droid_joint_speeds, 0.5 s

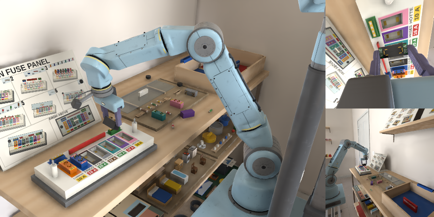R joints -24 27 4 86 -35 85 103, 533 211 136, -1 -15 -99, -99 11 0, 55. Torso joints 425. Base. Camera -158 892 677, 50 -73 -47, -81 -59 5

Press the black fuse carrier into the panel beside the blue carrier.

[-0.58, 0.48, -0.21, -0.65, -0.79, 0.96, -0.16, 0.37, 0.000, 0.000, 0.000, 0.000]
